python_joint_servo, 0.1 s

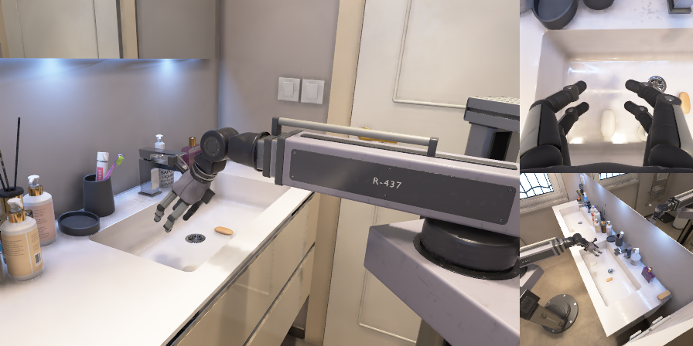R joints 48 11 3 3 -57 85, 476 -463 856, 39 -38 -84, -70 -72 0, 55, tips 18 -36 146, 18 35 147, -18 36 146, -18 -36 146. Torso joints 732. Camera 578 396 1260, -34 -89 -31, -94 34 5
arm.servo_j([0.843, 0.011, 0.003, 0.045, -0.991, 1.484])
arm.gripper.move(0.055)
arm.move_thumb(0.018, -0.036, 0.146)
arm.move_index(0.018, 0.035, 0.147)
arm.move_middle(-0.018, 0.036, 0.146)
arm.move_ring(-0.018, -0.036, 0.146)
torso.move(0.732)

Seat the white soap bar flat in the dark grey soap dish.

arm.gripper.move(0.056)
arm.move_thumb(0.018, -0.035, 0.146)
arm.move_index(0.018, 0.035, 0.146)
torso.move(0.718)
